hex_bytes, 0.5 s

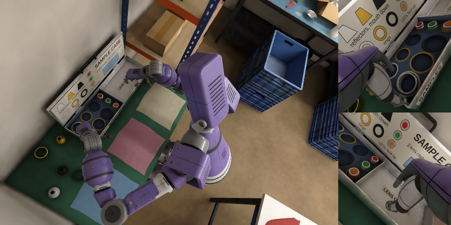R 38 1033 607, 0 100 0, -97 0 25, 22, tips 15 21 124, 15 73 125, 6 44 74, -10 40 66. L -158 1082 302, 0 100 0, 57 0 -82, 44, tips 15 -7 125, 15 -86 126, 6 -44 69, -10 -42 61. Base. Camera 1175, 23 89 39, 97 -25 0

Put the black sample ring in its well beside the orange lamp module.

800800800800800800C538008008008008008008008008008008008005DCA597F780E8044AF8C480080080080080080080080B83180080882C800800800
